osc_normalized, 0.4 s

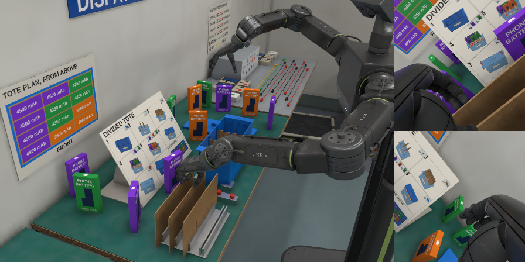R 561 -200 364, 0 0 -100, 100 0 0, 81, tips 13 -10 103, 18 89 104, 3 90 105, -11 90 102, -24 88 86. L 613 330 176, 15 -4 -99, -95 26 -16, 27, tips 13 -19 104, 20 -59 106, 6 -59 105, -8 -34 56, -18 -33 50. Base. Camera 462 1233 839, 12 -87 -47, -99 -15 2

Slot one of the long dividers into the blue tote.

[0.000, 0.000, 0.000, 0.000, 0.000, 0.000, -1.00, 0.000, 0.000, 0.000, 0.000, 0.000, 0.000, 0.000, 0.000, 0.000, 0.000, 0.000, 0.000, 0.000, 0.000, 0.000, -0.005, -0.008, -0.216, 0.000, 0.000, 0.000, 0.68, 0.001, -0.022, 0.000, 0.000, 0.045, -0.006, 0.001, 0.039, 0.000, 0.000, 0.000, 0.000, 0.000, 0.000, 0.000, 0.000, 0.000, 0.000]
